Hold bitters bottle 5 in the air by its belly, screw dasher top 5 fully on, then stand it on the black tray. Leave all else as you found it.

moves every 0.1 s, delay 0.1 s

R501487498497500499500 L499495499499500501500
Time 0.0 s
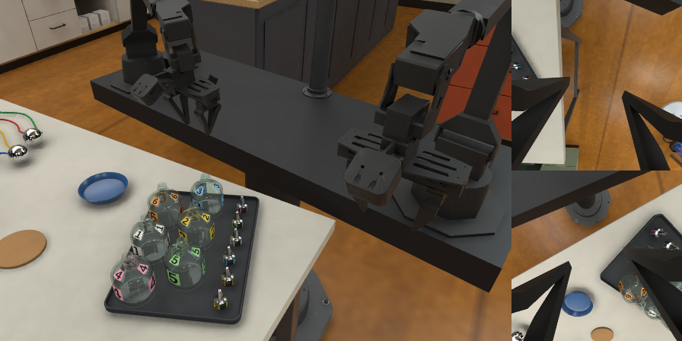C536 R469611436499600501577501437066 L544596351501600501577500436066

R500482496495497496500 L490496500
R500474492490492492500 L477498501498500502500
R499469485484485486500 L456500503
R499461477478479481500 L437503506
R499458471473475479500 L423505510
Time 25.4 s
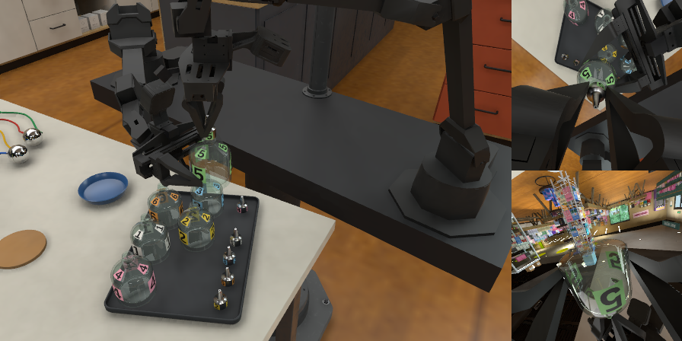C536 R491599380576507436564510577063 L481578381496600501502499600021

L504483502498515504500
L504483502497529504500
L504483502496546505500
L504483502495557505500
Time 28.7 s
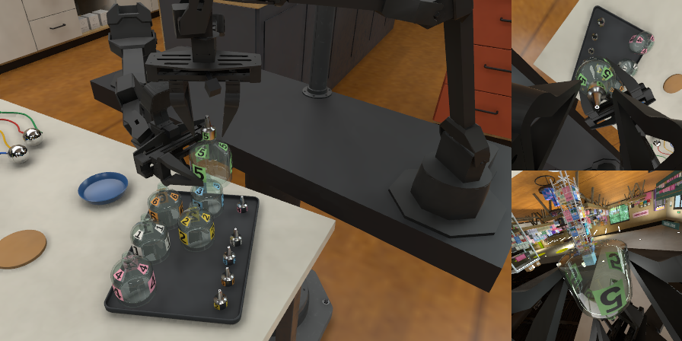C536 R491599380576506436563510577063 L482579381496600501400496501040

L501489499501471502500
L501489499502453502500
L501489499502440502500
L501489499503432502500
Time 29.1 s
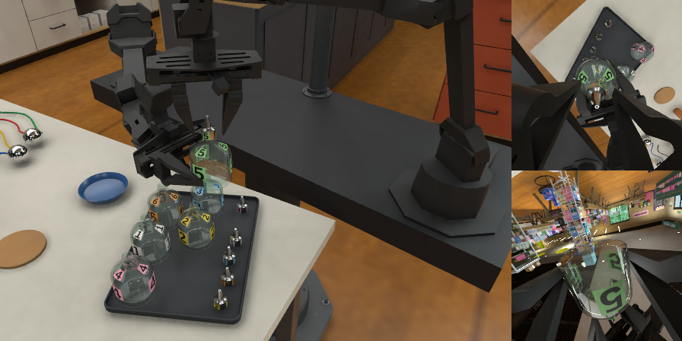C536 R491599380576506436563510577063 L482579381496600501403496475040

L501489499503429502500
L501489500503428502500
L501489500503428502500
L501489500503427502500
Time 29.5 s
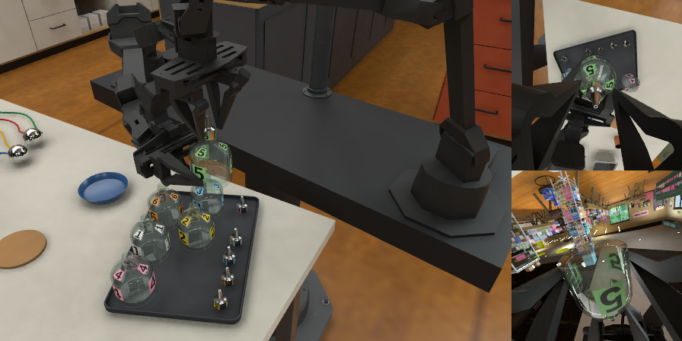C536 R491599380576506436563510577063 L482579381496600501449499414040

L500489500503427502500
L500489500504427502500
L500489500504428502500
L500489500504428502500
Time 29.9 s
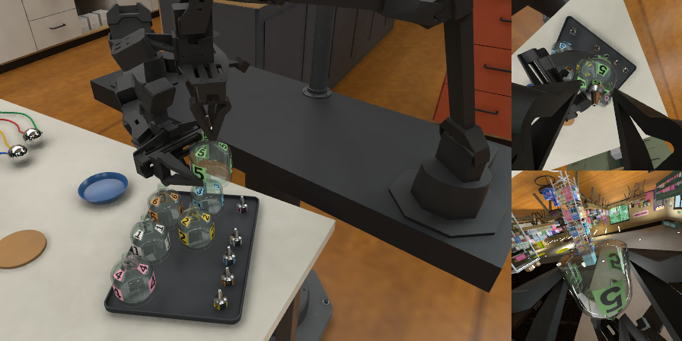C536 R491599380576506436563510577063 L482579381496600501528502404040

L500489500503428502500
L500490500503427502500
L500490500503427502500
L500490500503427502500
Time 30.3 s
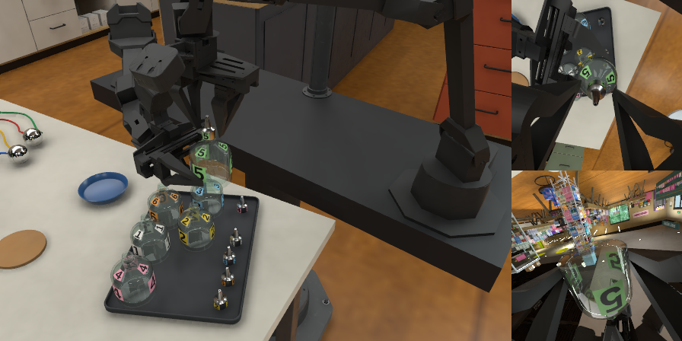C536 R491599380576506436563510577063 L482579381496600502589504455040

L500490500503427502500
L500490500503428502500
L499490499503428502500
L499490499503428502500
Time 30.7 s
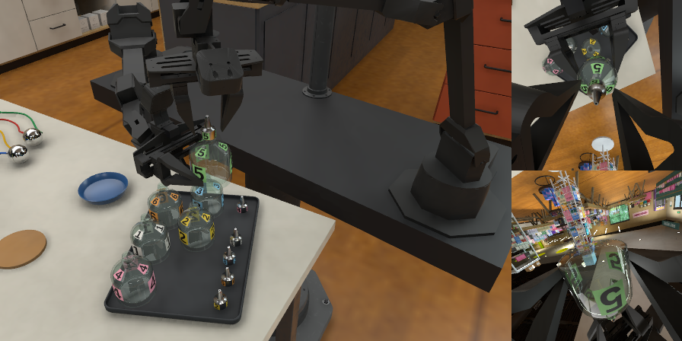C536 R491599380576506436563510577063 L482579381496600502593503536040

L499490499503429502500
L500490499503438502500
L500491499502451502500
L500491499501469503500
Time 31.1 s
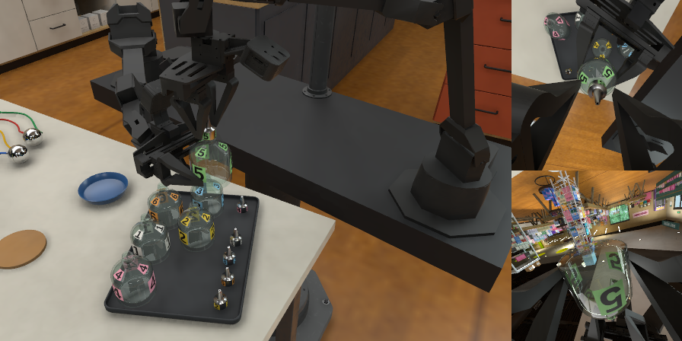C536 R491599380576506436563510577063 L482579381496600502540500592040

hold
hold
hold
L501490499499499502460
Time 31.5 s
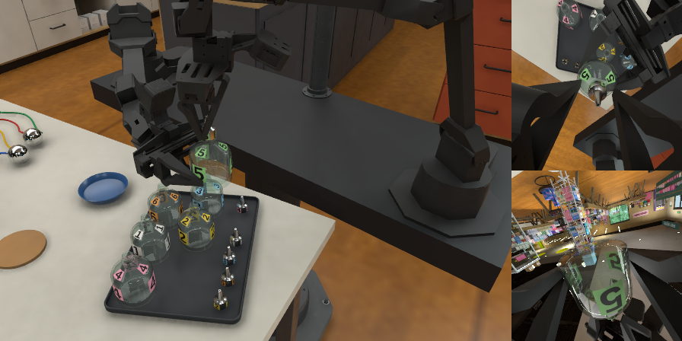C536 R491599380576506436563510577063 L481579381495600501515499599040

hold
hold
hold
L501490499499502502500
L501491499499514502500
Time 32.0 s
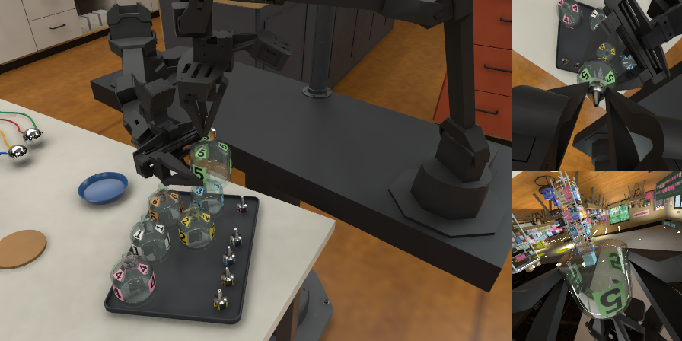C536 R491599380576506436563510577062 L482579381495600501514499599021

L501491499498529503500
L501492499497547503500
L501493499496560503500
L501493499495568503500
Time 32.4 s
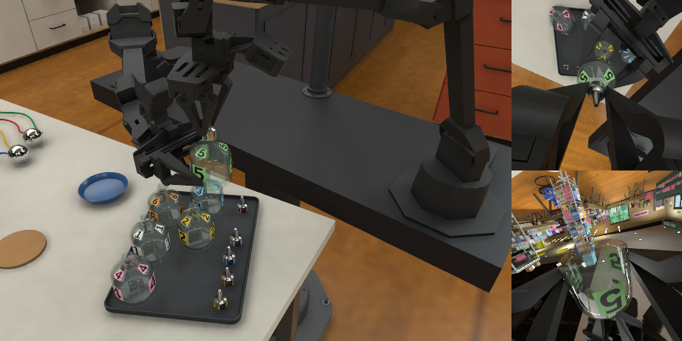C536 R491599380576506436563510577062 L482579381495600502539500592021

L501494499495571503500
L501494499495572502500
L502493499495572502500
L502493499495573502500
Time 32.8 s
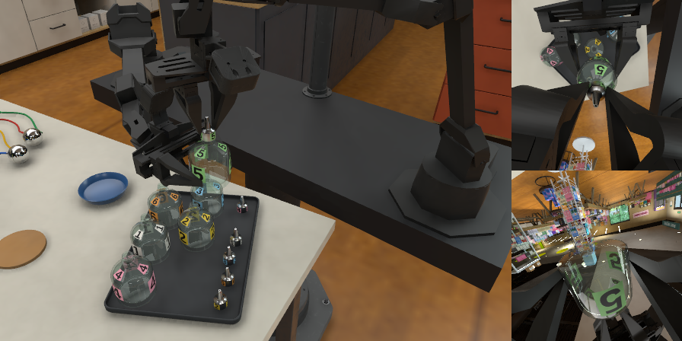C536 R491599380576507436564510577062 L481579381495600502593504537021

L502493499495573502500
L502493499495572502500
L502493499495572502500
L502493499495572502500
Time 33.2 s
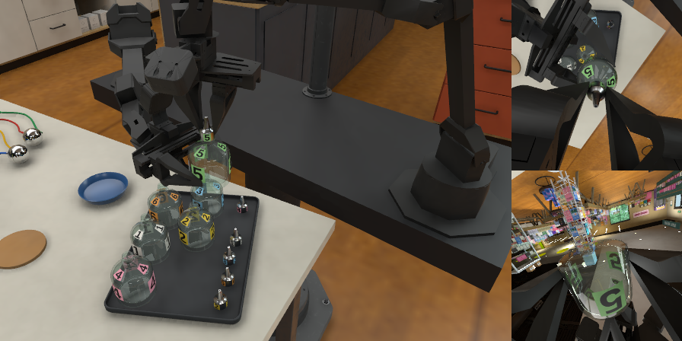C536 R491599380576506436564510576062 L481579381495600502590505457021

L502493499495573502500
L502493498495572502500
L502493498495572502500
L502494498495572502500
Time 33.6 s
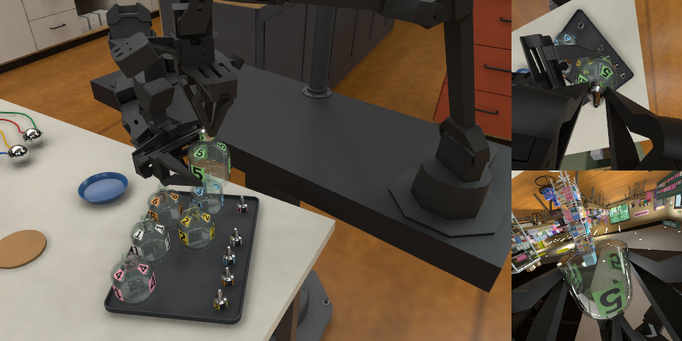C536 R491599380576506436564510576062 L482579381495600502529503404021

L502494498495571502500
L502494498495564502500
L502494498496553502500
L502494499497534502500
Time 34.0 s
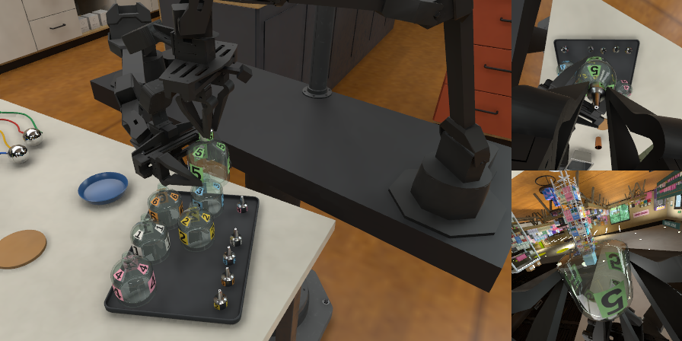C536 R491599380576506436564510576062 L482579381496600501453499412021

L501493500499518502500
hold
hold
hold
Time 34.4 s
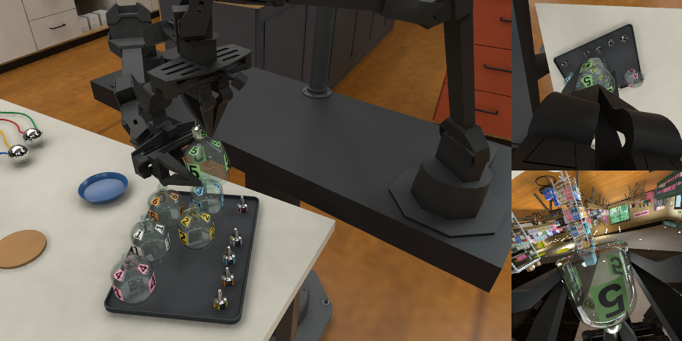C536 R491599380576506436564510576061 L482579381496600501429498430000

R500477500497500499500 L501488501499500503540
L502486501499500503540
R500477500 L502485501499500504540
R500476500496500498500 L501486501499500503529
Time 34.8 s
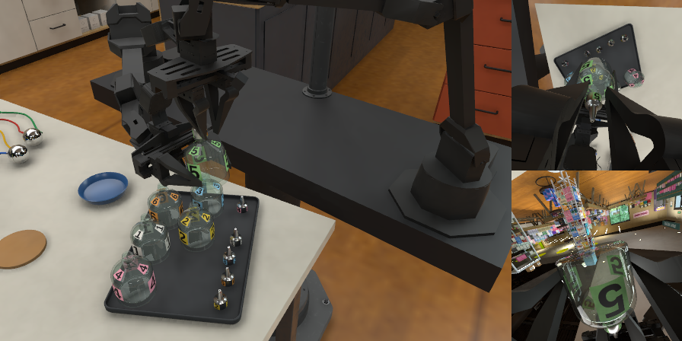C536 R491599380576507436564510577061 L482579381496600501429498430037

L497492504
L493499506500500502500
L490504508
L488509508501500501500
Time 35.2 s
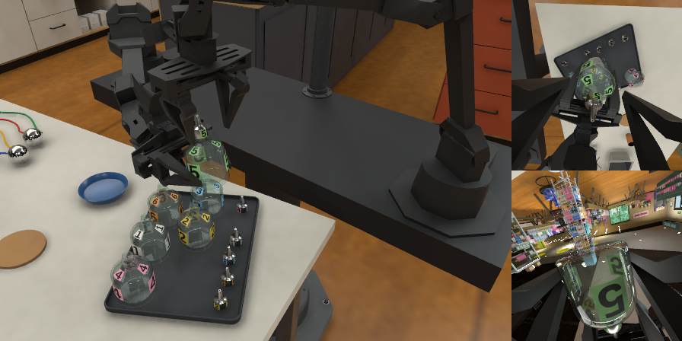C536 R491599380576507436564511576061 L482579381496600501429498430066

L491513508501500500500
L495515506501500499500
L499510503500500501500
L503505500499500503500
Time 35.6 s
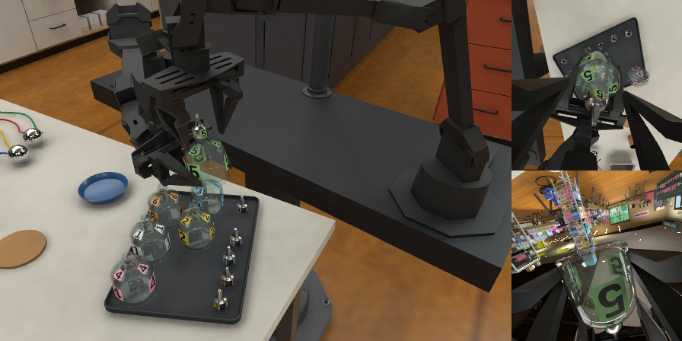C536 R491599380576507436564511576061 L479584383497600502429499430066

L503502499
L503499498
L504495498
L503494498500500503460
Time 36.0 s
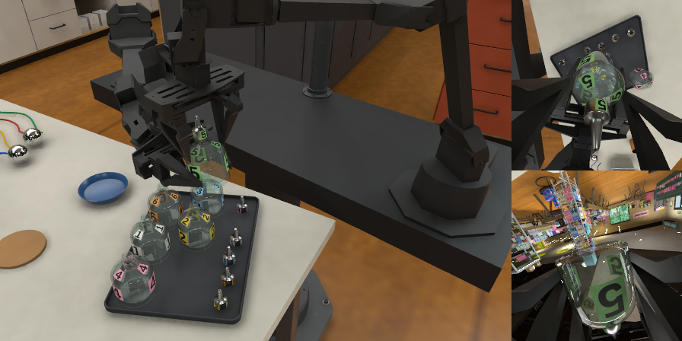C536 R491599380576507436564510577061 L479588383497600502429499430066

L503492498500500503460
L502490499500500503490
L502490499499500503490
L502490499499500502490
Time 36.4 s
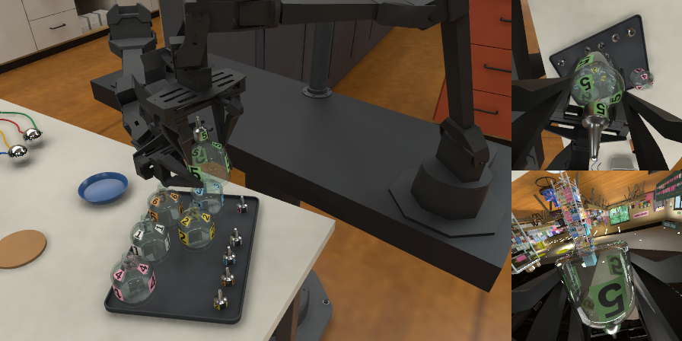C536 R491600380576507436563510577061 L480590383496600502429499430064

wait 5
L502489499499500502510
hold
L502490499
L502491499
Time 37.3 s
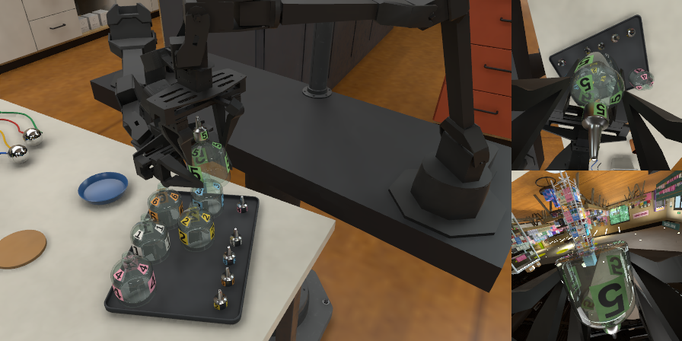C536 R491600380576507436563510577061 L480590383496600502429499430066

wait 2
L501491499
hold
L501491499500500503460
L501490499500500503460
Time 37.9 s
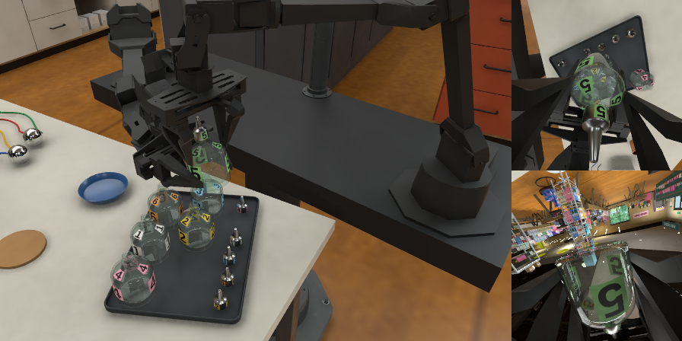C536 R491600380576507436563510577061 L480590383497600502429499430066

L501490500500500503490
L501490500499500503490
L501490500499500503490
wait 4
L501490500499500503510
hold
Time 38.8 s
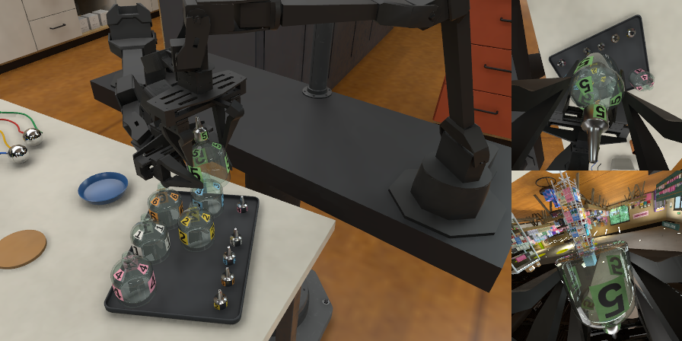C536 R491600380576507436563511577061 L480590383496600502429499430064

L501490499
L501492499
L501494499
L501495499
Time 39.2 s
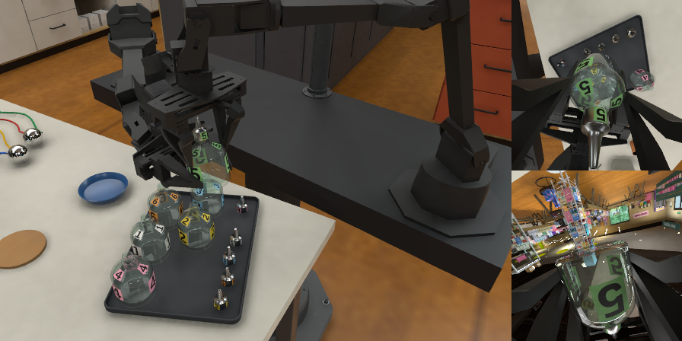C536 R491600380576507436563510577061 L480591383497600502429499430066

L501494498
L501492498
L501490498499500503460
L501489498499500503460
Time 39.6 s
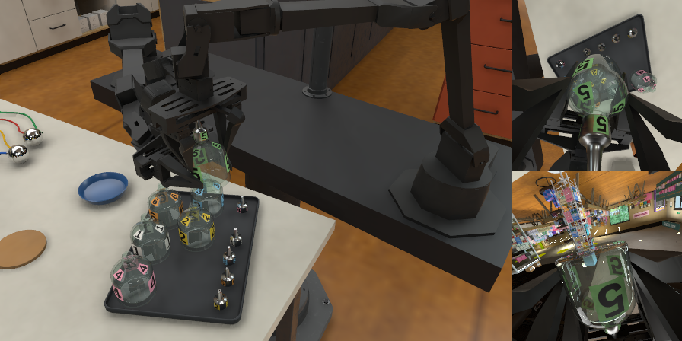C536 R491600380576507436563510577061 L480593383497600502429499430066

L501489499500500503490
L501489499500500503490
L501489499500500503490
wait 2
R498473499496500498510
hold
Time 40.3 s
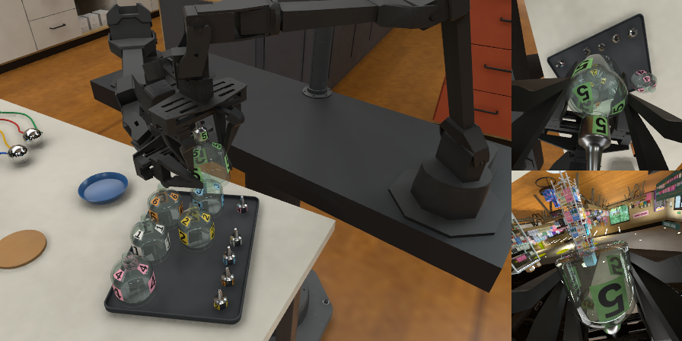C536 R491600380576507436563510577061 L480593383497600502429499430064

hold
hold
R495470503
R488465510495500498500
R480461518494500498500
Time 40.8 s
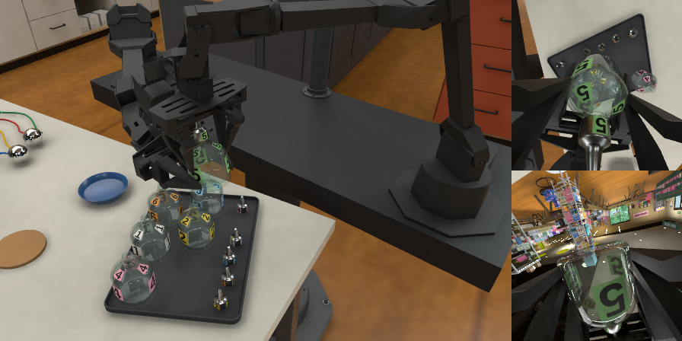C536 R491601381576508436563510577066 L480593383497600502429499430064

R472452524
R465448530
R458450538
R453452543 L497492494500498504500
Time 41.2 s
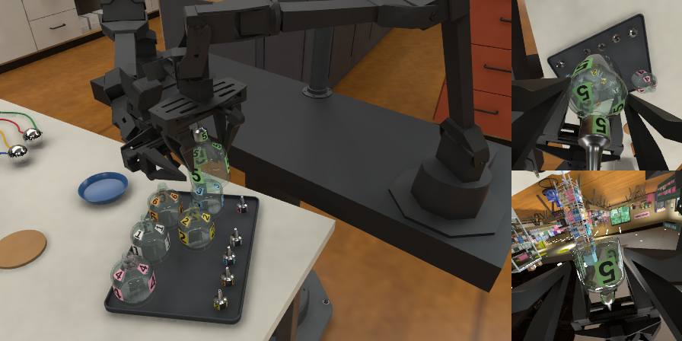C536 R483601388577508436563511577066 L480593383497600502429499430064

R451451545 L490498486501495505500
R456452541 L481505474504490508500
R464456533 L471510460506486510500
R476460523 L470519455507485511500
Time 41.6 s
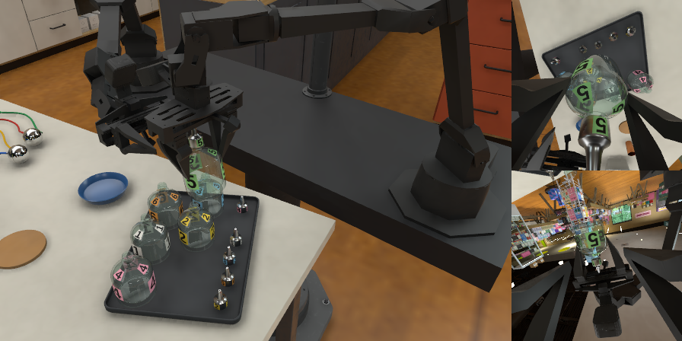C536 R470596401576507436563510577066 L477595379493600504432499426064

R486465514 L475530458507487510500
L482540469505490508500
R497470504494500499500 L488546482
R498470503 L493549492
